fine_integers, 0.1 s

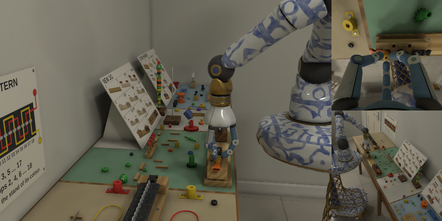R 354 185 94, 0 -1 -100, -53 -85 1, 17, tips 0 -17 145, 14 8 145, -15 8 145. Base. Camera 349 1173 503, 15 -95 -27, -99 -16 -1
35412,18460,9415,30100,-8659,66,1723,0,-1676,14495,1368,833,14456,-1524,771,14531,0,0,0

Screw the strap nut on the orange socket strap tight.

35418,18439,9478,31259,-2165,19,2100,0,-1868,14600,1565,932,14558,-1724,918,14637,-6,10,2
